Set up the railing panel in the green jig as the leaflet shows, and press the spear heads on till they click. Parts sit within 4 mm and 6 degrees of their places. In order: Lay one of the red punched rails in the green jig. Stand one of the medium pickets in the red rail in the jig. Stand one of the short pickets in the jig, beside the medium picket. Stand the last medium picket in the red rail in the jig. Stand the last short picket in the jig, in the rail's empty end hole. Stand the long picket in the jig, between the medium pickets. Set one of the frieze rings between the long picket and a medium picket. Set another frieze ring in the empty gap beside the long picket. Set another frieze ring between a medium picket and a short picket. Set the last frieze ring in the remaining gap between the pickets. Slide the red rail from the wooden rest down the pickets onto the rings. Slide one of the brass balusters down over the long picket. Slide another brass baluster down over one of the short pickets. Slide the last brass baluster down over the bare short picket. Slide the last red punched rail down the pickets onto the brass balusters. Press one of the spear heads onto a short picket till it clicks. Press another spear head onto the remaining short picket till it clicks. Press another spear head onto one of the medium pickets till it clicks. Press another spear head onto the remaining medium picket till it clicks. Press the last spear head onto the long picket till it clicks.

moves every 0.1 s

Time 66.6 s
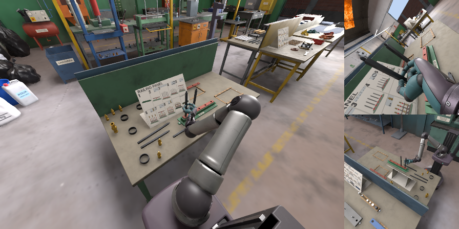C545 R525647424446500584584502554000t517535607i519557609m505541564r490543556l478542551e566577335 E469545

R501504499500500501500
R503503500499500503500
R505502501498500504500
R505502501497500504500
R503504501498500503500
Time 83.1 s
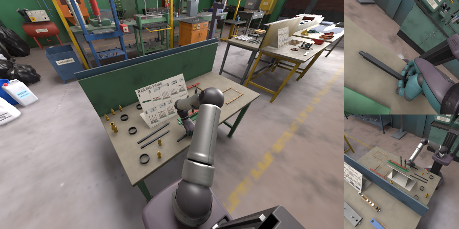C545 R535689391500600500561500421003t517533606i518558608m506543574r490540566l478539560e540579350 E469545

Rt500503500i500494500
Rt501503498i501496497
Rt502512493i503488491m500500498r500500498l501500498
Rt503520487i505482485m500500497r500500497
Rt503521487i505480485m500500497r500500497l501500497
Rt503523486i505478484m500500497r500500497
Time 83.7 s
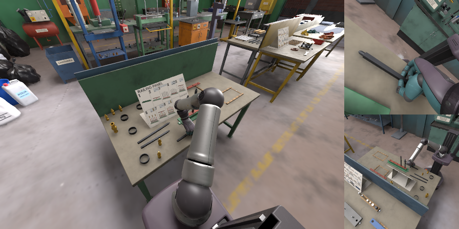C545 R535689391500600500561500421001t518534606i518557608m506543571r490540563l479539557e540579350 E469545

Rm500500497r500500497l500500498
Rm500500497r500500497l500500498
Ri505478483m500500497r500500497l500500498
hold
Rm500500497r500501497l500501498
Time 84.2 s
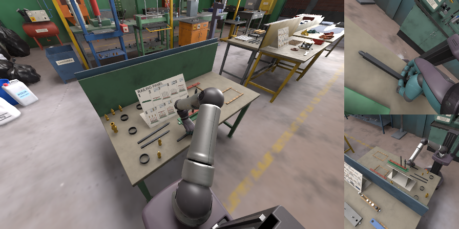C545 R535689391500600500561500421001t518534606i519557609m506543566r490540559l479540554e540579350 E469545

R500495499
R500489499
R500478499i505478482m500501498r499501499l500501498
R500471499
R500471499
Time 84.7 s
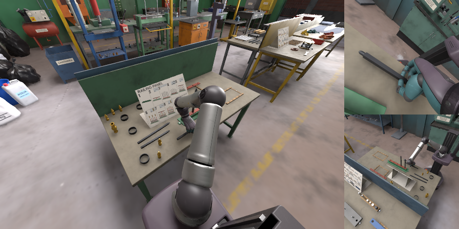C545 R535682391500600500561500421001t518534607i519556609m506544563r490541557l478541551e540575348 E469545

R500477499t502523485m500501499r500502499
R500486499
hold
hold
hold
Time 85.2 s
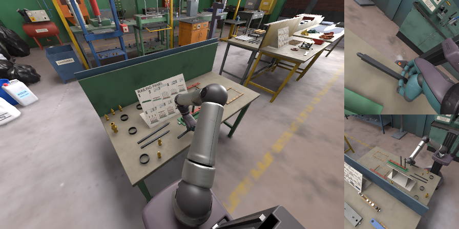C545 R535678391500600500561500421002t517534607i519557609m506545562r490543556l478541551e540572346 E469545

Rm499495501
hold
hold
Rm500499501
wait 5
R502496499502499500500
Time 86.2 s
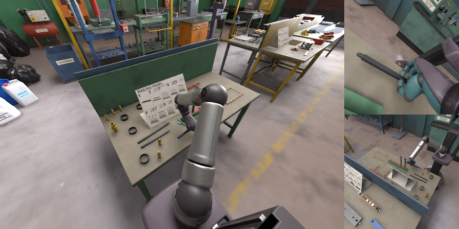C545 R535678391500600500561500421000t517534607i519557609m506540564r490543556l478541551e540572346 E469545

R504494498505498501500
R508489497509496501500
R512485497514494501500
R517479499520491501500
R521474502526488500500
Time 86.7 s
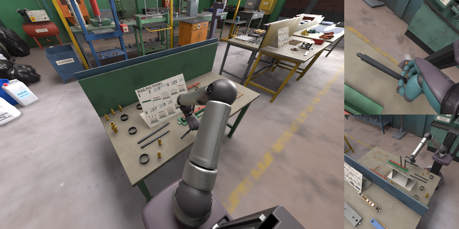C545 R539673391498598519568515428000t517534607i519557609m506540564r490543556l478541551e543563339 E469545

R523468506530485498500
R524465511532483495500
R524463518533482492500
R524462525533482490500
R523461532532482489500
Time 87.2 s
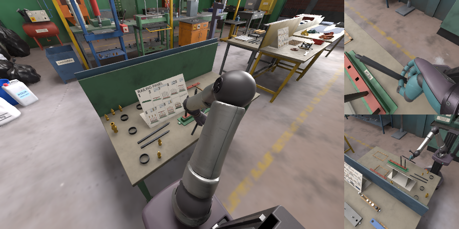C545 R550658401496579561585535460000t517535606i519557609m506540564r490543556l478541551e541546320 E469545

R523461537531482488500
R523462542529482487500e496495494
R523464545528482487500e507503501
R524466549528482488500e520510507
R524468552528482489500e533518512
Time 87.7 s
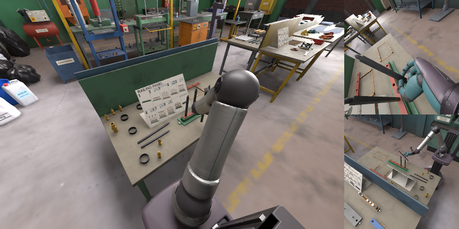C545 R560642421488549586596527498000t517535606i519557609m506540564r490543556l478541551e540544317 E469545

R524471556527481490500e546528515
R525474559527481491500
R525481559527479494500
R523489558526478496500
R520499552523479499500
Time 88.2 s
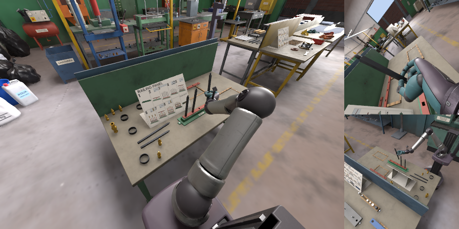C545 R568633446464518591593511535000t517535606i519557609m506540564r490543556l478541551e563561324 E469545

R518507545520481501500
R514514534516484502500
R511519524512487503500
R507519513508492502500
R504517506504496502500
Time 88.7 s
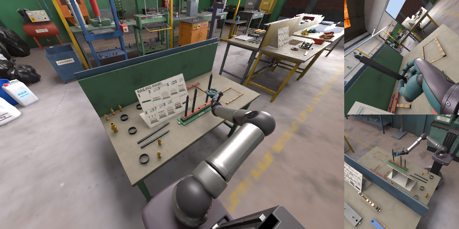C545 R571639458445501584584505555000t517535606i519557609m506540564r490543556l478541551e581589327 E469545

R502512502
R501508500
hold
hold
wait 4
R499498498
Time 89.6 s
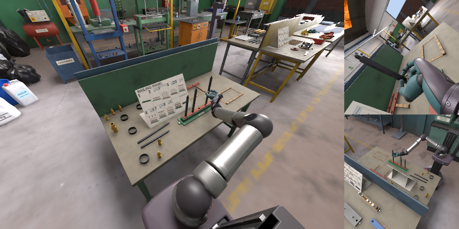C545 R572642459445499583583505555000t517535606i519557609m506540564r490543556l478541551e583594328 E469545

hold
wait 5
R499498498
R498499496500501500500
R496501495500502500500
R496502494
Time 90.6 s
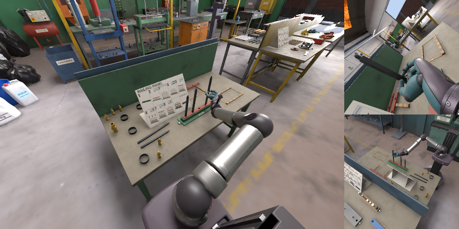C545 R571642458446499584584505554000t517535606i519557609m506540564r490543556l478541551e583593328 E469545

R497502495
R499503497500501500500
R500503498
R500504499
R501503501499500501500
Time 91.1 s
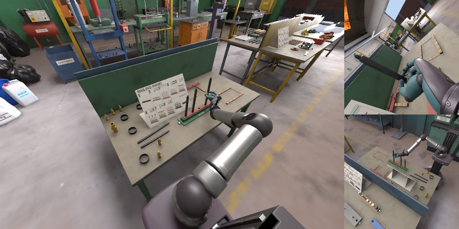C545 R571644457447499585585505553000t517535606i519557609m506540564r490543556l478541551e582594329 E469545

R502502502498500503500
R503502503497500503500
R502503502498500503500
R502505501
R501505499
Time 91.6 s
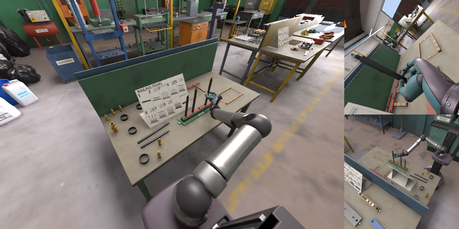C545 R572646458447500585584510553000t517535606i519557609m506540564r490543556l478541551e583595329 E469545

R500506499
R500506498
R499506498
R499505498
R499505499
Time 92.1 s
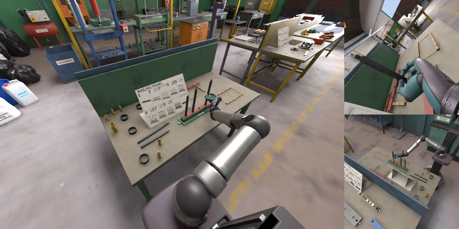C545 R572650458447500585584510553000t517535606i519557609m506540564r490543556l478541551e583597330 E469545

R500505499
R500506499
R500506499
R500505499
R500504499
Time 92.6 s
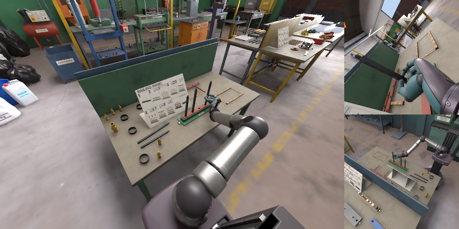C545 R572653458447500585584510553000t517535606i519557609m506540564r490543556l478541551e583600331 E469545

R500502498
hold
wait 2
R499499499t502516491i503484489
Rt501504498i501496498
Rt500498500i500501500
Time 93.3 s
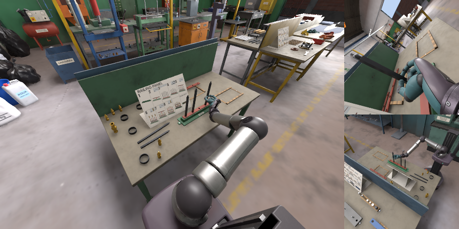C545 R572654458447500585584510553000t517535606i519557609m506540564r490543556l478541551e583600331 E469545

Rt500496500i499504500
Rt500494501i499509500m500500501r500499501l500500501
Rt500490501i498510498m500501505r500498504l500500503
Rt501496500i499506499m500502507r500499503l500499503
Rm501502507r500499506l501498505
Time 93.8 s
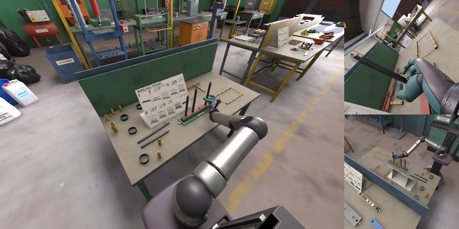C545 R572654458447500585584510553014t517525607i517567608m506541570r490542559l478541554e583600331 E469545

Rt501502499m501502505l500499503
Rm500502503r500500504l500500503
Rr500500502l500500502
Ri500499499r500500502
Rl501500501
Rr500499501l501500501
R501499498r500499501
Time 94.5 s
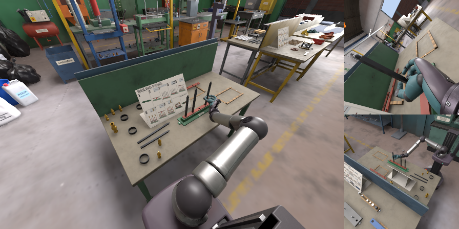C545 R572654458447500585584510553013t518527606i517567607m506543574r490540565l479540559e583600331 E469545

R503499494
R507499488l500499501
R512499480
R515498475
R514498477
